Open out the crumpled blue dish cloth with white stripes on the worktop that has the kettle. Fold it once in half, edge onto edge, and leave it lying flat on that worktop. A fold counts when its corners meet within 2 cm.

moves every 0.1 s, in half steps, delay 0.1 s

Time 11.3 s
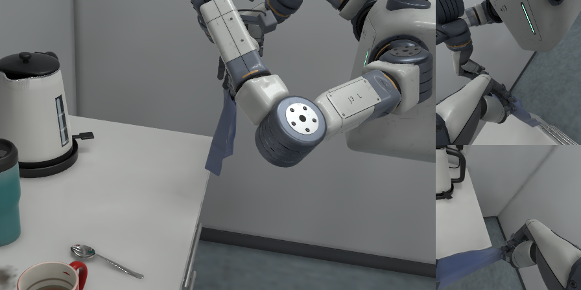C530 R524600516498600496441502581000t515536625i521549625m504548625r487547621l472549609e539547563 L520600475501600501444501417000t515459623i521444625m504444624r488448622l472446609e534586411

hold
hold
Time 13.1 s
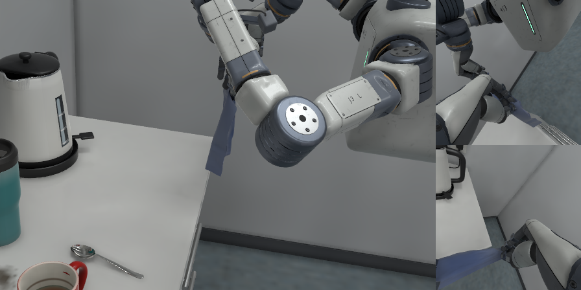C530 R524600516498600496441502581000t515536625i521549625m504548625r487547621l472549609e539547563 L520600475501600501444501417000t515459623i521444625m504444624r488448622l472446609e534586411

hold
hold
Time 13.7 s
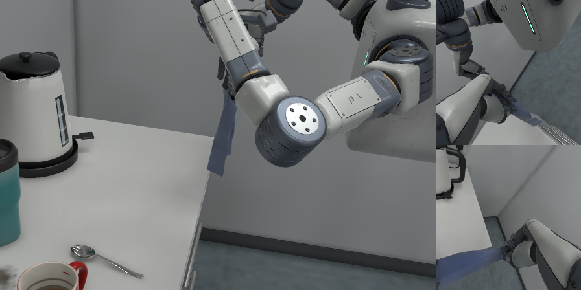C530 R524600516498600496441502581000t515536625i521549625m504548625r487547621l472549609e539547563 L520600475501600501444501417000t515459623i521444625m504444624r488448622l472446609e534586411

R514532498e504486493 L514532498
R516554500e499494490 L516556500
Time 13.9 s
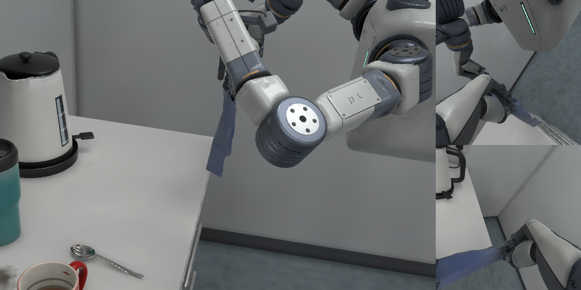C530 R525602516498600496441502581000t515536625i521549625m504548625r487547621l472549609e539545562 L520602475501600501444501417000t515459623i521444625m504444624r488448622l472446609e536588410

R513574501499502498500e489516489 L511574501
R505588503 L502590501501500498500
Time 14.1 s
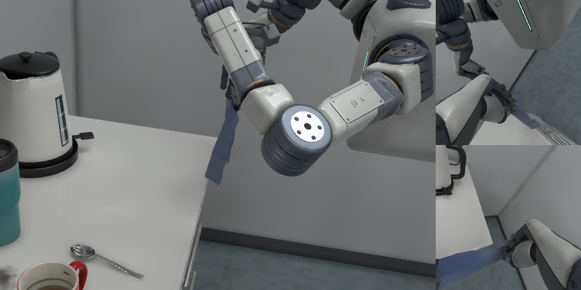C530 R527609516498600496441502581000t515536625i521549625m504548625r487547621l472549609e538547561 L522609475501600501444501417000t515459623i521444625m504444624r488448622l472446609e538591408

R495594504499502498500 L495596504
R473590507 L472590505
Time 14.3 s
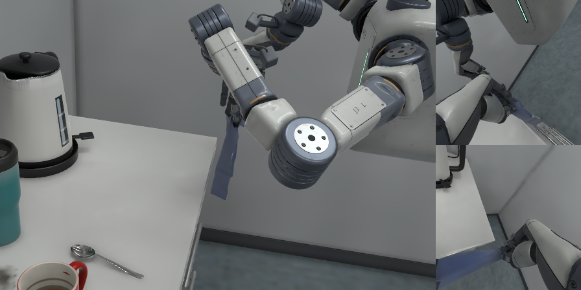C530 R527619516499600496442502581000t515536625i521549625m504548625r487547621l472549609e535552560 L522619475503600501444502417000t515459623i521444625m504444624r488448622l472446609e541596407

R449576510 L448578508
R425552512 L426552510
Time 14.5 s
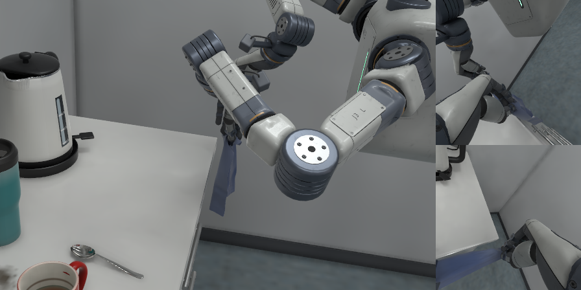C530 R523629517499600496442503582000t515536625i521549625m504548625r487547621l472549609e534557560 L519628476503600502444503417000t515459623i521444625m504444624r488448622l472446609e540599410

R408528511 L409528510499500502500
R402514512 L403514510499500504500
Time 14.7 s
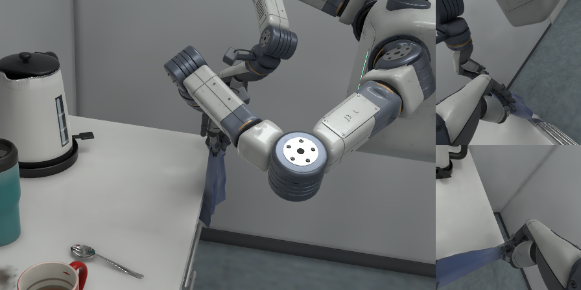C530 R514634518499600496442503582000t515536625i521549625m504548625r487547621l472549609e533560561 L510633477503600502444503417000t515459623i521444625m504444624r488448622l472446609e536600415

R400510513 L403510510498498509500
R402512512 L408512511499496513500
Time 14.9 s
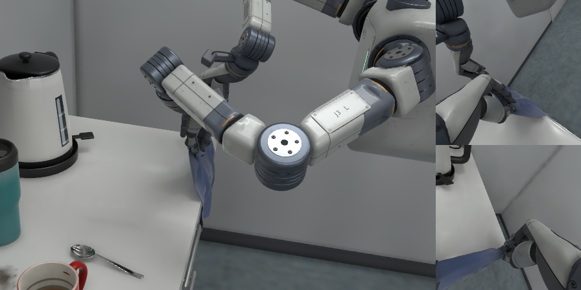C530 R504635519499600496442503582000t515536625i521549625m504548625r487547621l472549609e533562561 L499635479501600502444502417000t515459623i521444625m504444624r488448622l472446609e531599422

R409516510 L413518509498496515500
R415520509498500501500 L417524508499494519500
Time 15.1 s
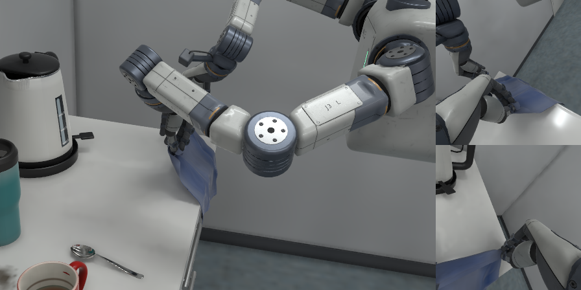C530 R493637521499600496442503582000t515536625i521549625m504548625r487547621l472549609e532564559 L489637480497600501445499416000t515459623i521444625m504444624r488448622l472446609e527598428

R419524508 L424526508500492523500
R421528507498500501500 L425530508499492527500e488490526
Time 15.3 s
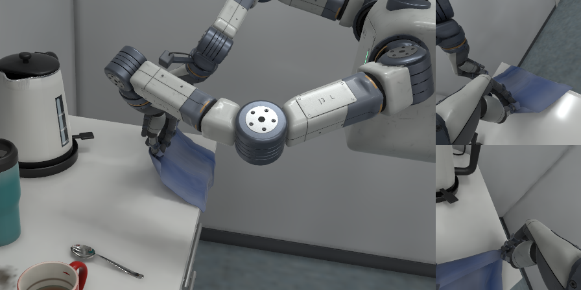C530 R482641522500600496442503582000t515536625i521549625m504548625r487547621l472549609e531567557 L478641481488599501448494415000t515459623i521444625m504444624r488448622l472446609e525597433

R422532509 L427532507500492529500
R426532510498500499500 L429532507500492529500
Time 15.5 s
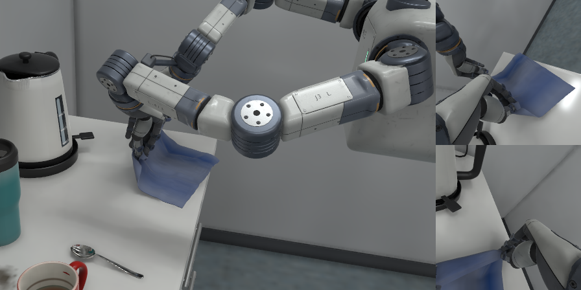C530 R476643522500600495442504582000t515536625i521549625m504548625r487547621l472549609e530572553 L471643482480598500451490414000t515459623i521444625m504444624r488449622l472446609e524596436

R432530508 L436532507499492527500
R445522505498502501500 L450524505499492521500m500501500
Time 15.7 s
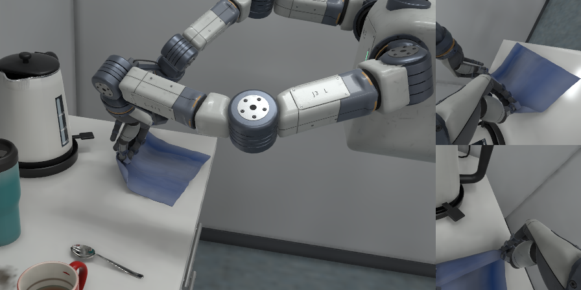C530 R468647524501600495442505582000t515536625i521549625m504548625r487547621l472549609e529576548 L463647483470595499454485412000t515459623i521444625m504444624r488449622l472446609e523596439

R464514504e500534469 L466516503500494515500
R482506503e501522487 L484508500
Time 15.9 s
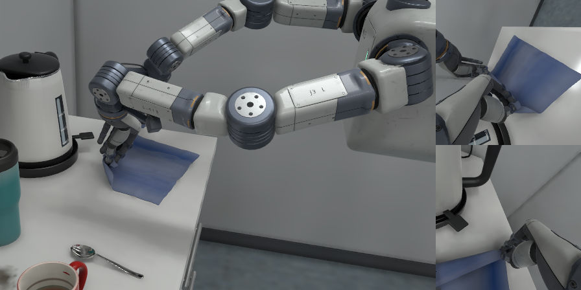C530 R462650524501600495443505582000t515536625i521549625m504548625r487547621l472549609e529580544 L458649483464593498458482411000t515459623i521444625m504444624r488449622l472446609e523597441

R494502502
hold
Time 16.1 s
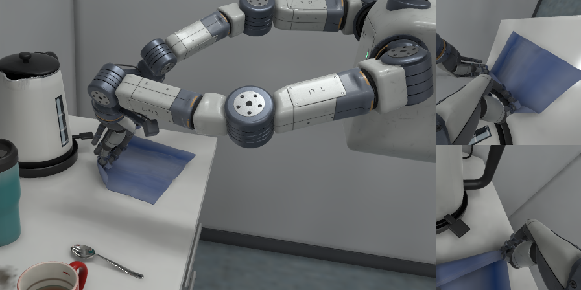C530 R461650524501600494443505582000t515536625i521549625m504548625r487547621l472549609e529581544 L457650483462593498459481411000t515459623i521444625m504444625r488449622l472446609e523597441

hold
hold
R511488495500504500500 L505488496499504498500
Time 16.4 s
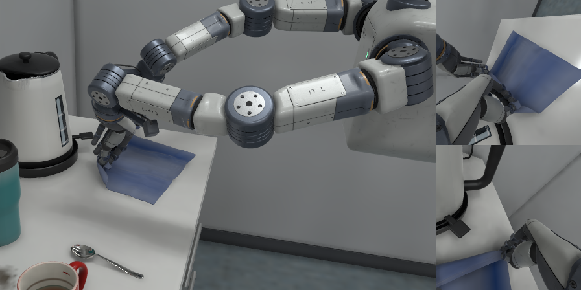C530 R461650524501600494443505582000t515536625i521549625m504548625r487547621l472549609e529581544 L457650483462592498459481411000t515459623i521444625m504444625r488449622l472446609e523597441

R522476490498508501500e498488517 L510476491499510496500
R535462484498510501500e498482523 L517462487498514494500
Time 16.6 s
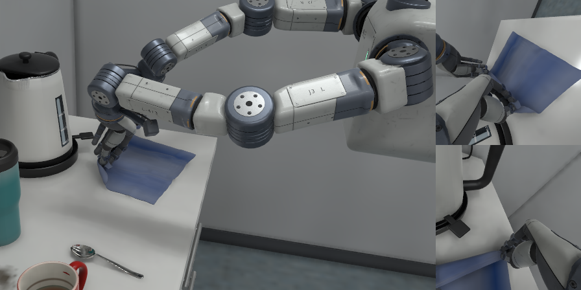C530 R463648523500600494444505583000t515536625i521549625m504548625r487547621l472549609e529580546 L458648483463593499457481412000t515459623i521444625m504444625r488449622l472446609e523595441

R548454479498514501500e498472523 L522452483497518490500
R559446473498518501500e501466520 L529446478496522486500e496484501
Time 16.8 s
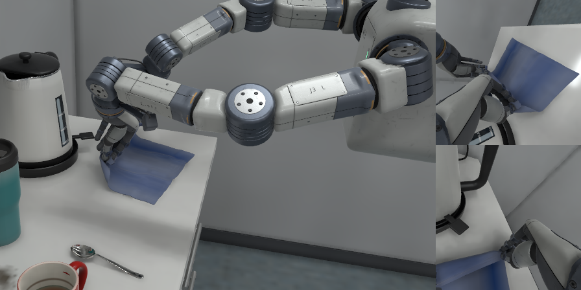C530 R467644521500600493448505585000t515536625i521549625m504548625r487547621l472549609e529577549 L460644481465594500451482415000t515459623i521444625m504444625r488449622l472446609e522593439

R568450469498518501500e502462514 L537450475496524485500e492470494
R573486470500514500500e502478506 L545486475496520478500
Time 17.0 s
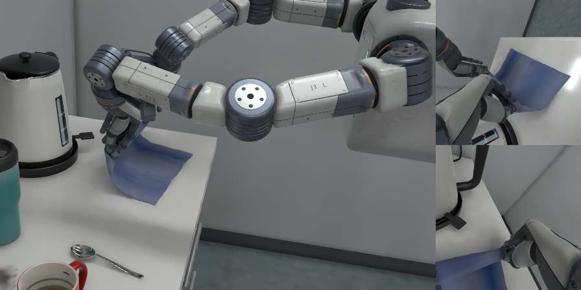C530 R474638518498600493454506589000t515536625i521549625m504548625r487547621l472549609e529573550 L463638479470595502443484420000t515459623i521444625m504444625r488449622l472446609e522591439

R575524469502510499500 L553522473495514474500
R565546474504506499500 L551546476497508474500
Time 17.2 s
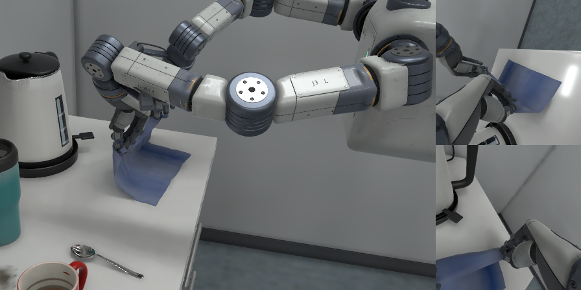C530 R482638515497600493458505591000t515536625i521549625m504548625r487547621l472549609e529573550 L469638476478598502436487424000t515459623i521444625m504444625r488449622l472446609e522591437

R552548479504502499500 L542548480498504478500
R543544484504500499500 L538544486497504482500
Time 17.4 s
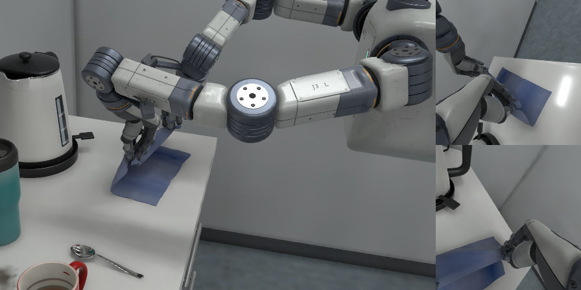C530 R488643512497600494460504592000t515536625i521549625m504548625r487547621l472549609e529575549 L475643473487599502433493426000t515459623i521444625m504444625r488449622l472446609e523594437

R534538489504498499500 L532538487498504484500
R528530488504498499500 L526530489499504488500
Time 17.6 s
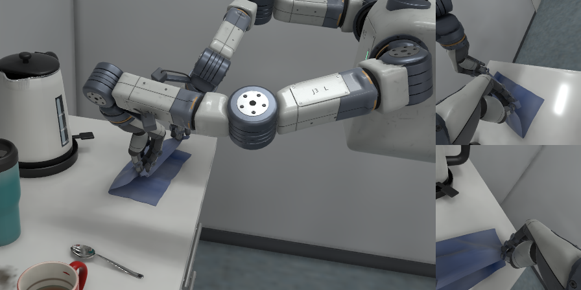C530 R493648511497600496460503592000t515536625i521549625m504548625r487547621l472549609e529577548 L479647472494600501431496427000t515459623i521444625m504444625r488449622l472446609e524596437

R522522490503498497500 L519522493498504492500
R514514496 L511512495
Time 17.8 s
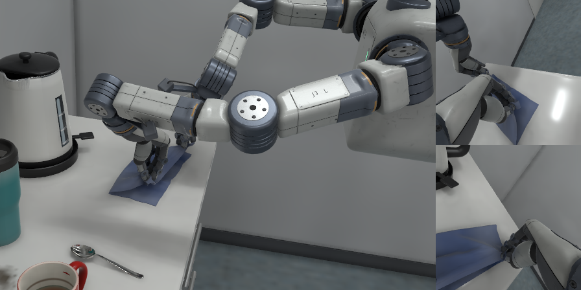C530 R496651509497600497459501591000t515536625i521549625m504548625r487547621l472549609e529579546 L482650471498600501430499428000t515459623i521444625m504444625r488449622l472446609e524597436

L504504499499500498500
hold
